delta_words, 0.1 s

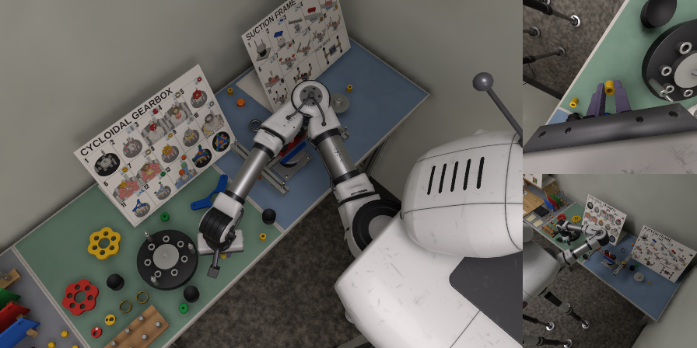R -90 1145 337, 0 100 0, -99 0 -10, 17. Base. Camera 1227, 1 89 45, 100 -1 0

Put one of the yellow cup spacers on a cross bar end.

R right 4 up 24 away 47 tipaway 0 close 17 B500500500
